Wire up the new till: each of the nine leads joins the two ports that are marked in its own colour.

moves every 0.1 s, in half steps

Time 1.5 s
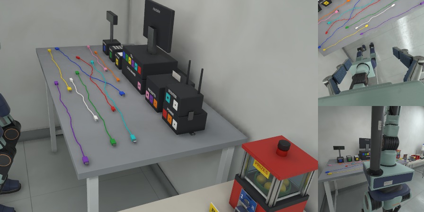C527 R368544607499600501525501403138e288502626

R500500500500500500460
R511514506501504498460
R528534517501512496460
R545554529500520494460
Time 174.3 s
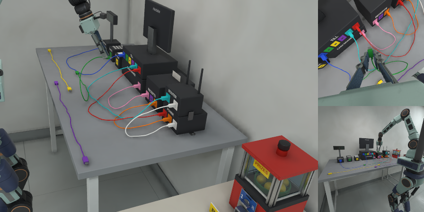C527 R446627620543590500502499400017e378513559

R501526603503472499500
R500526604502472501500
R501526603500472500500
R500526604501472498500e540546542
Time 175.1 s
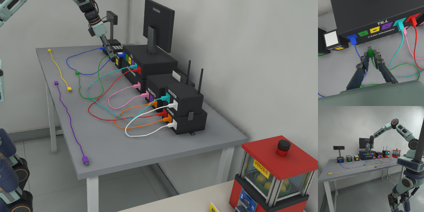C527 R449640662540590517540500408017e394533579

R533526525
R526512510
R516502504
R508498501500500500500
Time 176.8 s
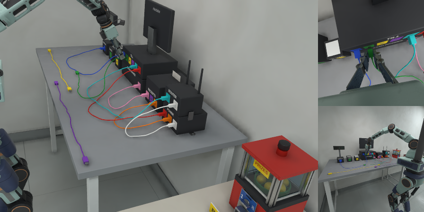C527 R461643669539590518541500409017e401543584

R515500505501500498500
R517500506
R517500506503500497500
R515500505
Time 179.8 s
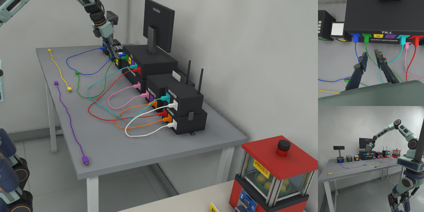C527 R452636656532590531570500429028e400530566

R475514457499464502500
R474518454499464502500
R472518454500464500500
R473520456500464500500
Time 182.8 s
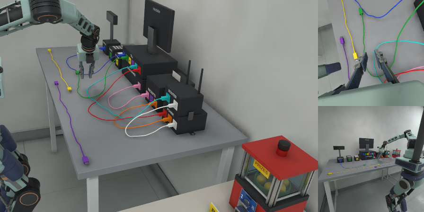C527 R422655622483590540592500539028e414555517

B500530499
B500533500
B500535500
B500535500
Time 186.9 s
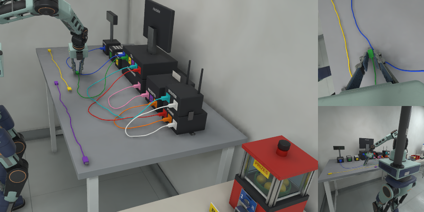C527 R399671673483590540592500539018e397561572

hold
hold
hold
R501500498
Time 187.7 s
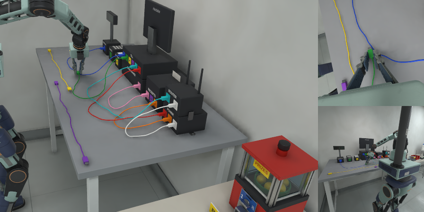C527 R402667666483590540592500539017e395561566

R510438497500508500500
R508428524500518500500
R508436543500526500500
R510450555500532500500
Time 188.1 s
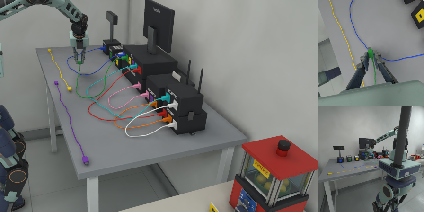C527 R404654672490590542597500524017e390550567

R510462559500536500500
R511468557502536501500e484448560
R510478555502536501500e484454562
R512488555503536499500e479454575
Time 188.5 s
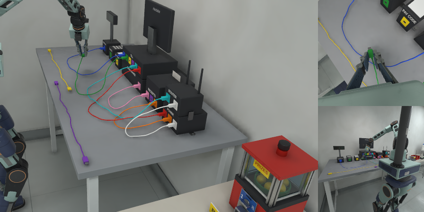C527 R406648684501590543600501497017e387538581

R511500557501536498500e475458587
R509506557500536500500
R509508557500536500500
R511508557501536498500
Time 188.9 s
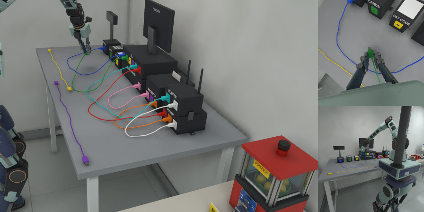C527 R408649697513590541595501470017e382531600

R509508557501538498500
R510508555500538500500
R511510553500536500500
R510510555501536498500
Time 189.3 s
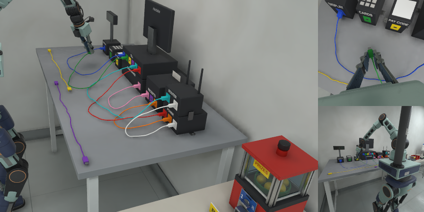C527 R411652709524590536583500444017e374528621

R509510557501536498500
R508510554500536500500
R511512553500536500500
R510512555500536500500
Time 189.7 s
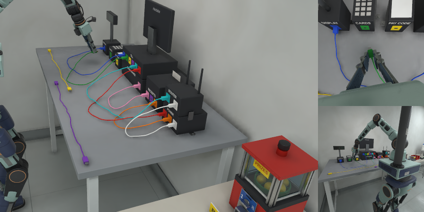C527 R413654721533590528565500424017e367532638

R508512554501536498500
R511514553501536498500e488542557
R518524549500530500500e500554551
R528538540502522501500e507560545
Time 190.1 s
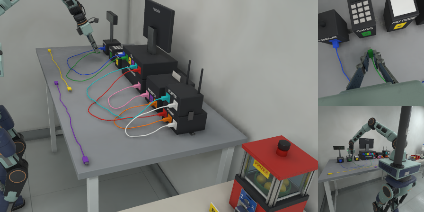C527 R417659733538591518544499410017e365543651

R532536529
R530526517501502498500
R522512510
R513504505
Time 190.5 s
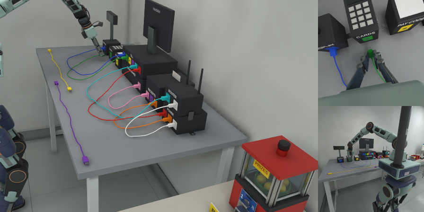C527 R422664736539590517541499409017e368552656

R508500503
R504500501
hold
hold
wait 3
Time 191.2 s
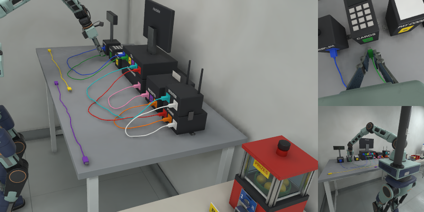C527 R423664736540590517541500409017e368552656

R511500504497502501500
R524500509495506502500
R527500512
R522502510
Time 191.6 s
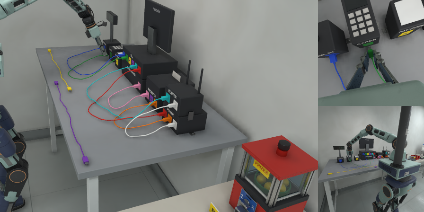C527 R428664738539591514539498408017e370557658

R518500509
R516500508501500498500
R514500507
R513500505501500498500
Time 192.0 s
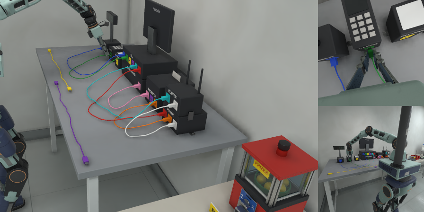C527 R430664740539591514539498408017e371561658

R511500504
hold
hold
R517500506503500497500
R524498509504500495500
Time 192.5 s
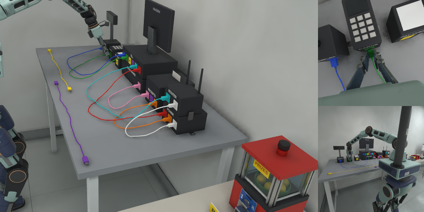C527 R431664740539591514539498408017e371562659

R523500508503500492500
R515498505
R506498500501500498500
R499498497499500502500
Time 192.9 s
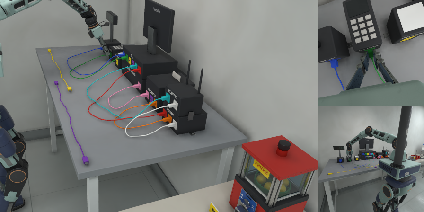C527 R432664740540591514539498408017e371562659

R497498497
hold
R497498497
hold
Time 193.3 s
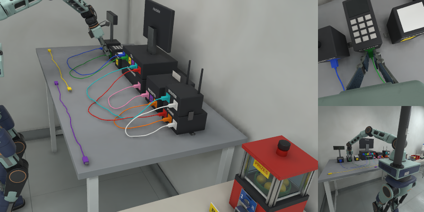C527 R432664740540591515539498408017e371561659

R497498497499500502511
hold
hold
hold
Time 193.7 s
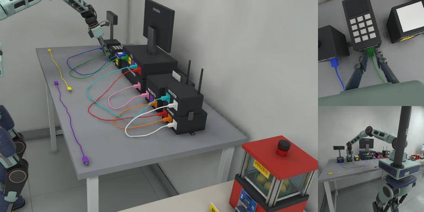C527 R431664740539591514539498408028e371561658

R498498499
R489478494500502500500
R480458484500504500500
R475456459500514500500
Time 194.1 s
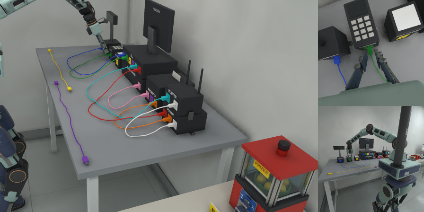C527 R428658737539591514536498407028e370556657

R475466429500524500500
R477478413500530500500e480432467
R477486406500536500500
R479490401500538500500
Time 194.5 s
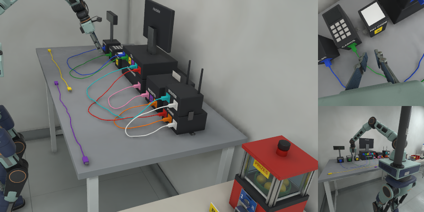C527 R423653718542591504513499401028e365541650

R478490403499536502500
R478490403499536502500
R480492403499538502500
R480494403498538499500
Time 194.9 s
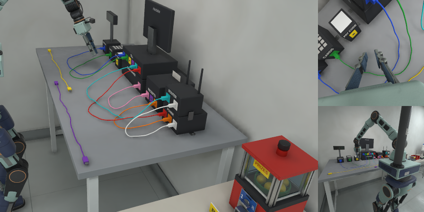C527 R418651696542591493485500401028e358530644

R479496401498538499500
R477500404499536502500
R478504403499538502500
R480508403498536499500e493482478
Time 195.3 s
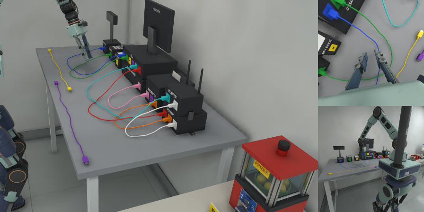C527 R413651675539591482458500409028e353523639

R478510403498536499500
R479510401500538500500
R478510403499538502500
R478510403497536501500
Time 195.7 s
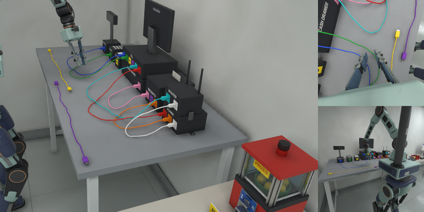C527 R408653653532591472435500424028e351519634

R479510401498536499500
R478510403500536500500
R478512403500536500500
R479514405498536499500
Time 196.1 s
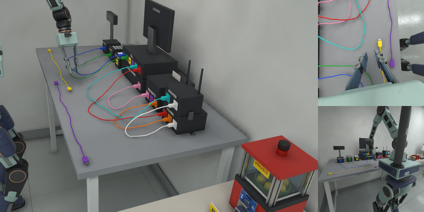C527 R403656631524590465417501445028e351517630

R480518414498532499500
R486526444499522502500
R493532472499510502500
R499526491498504499500
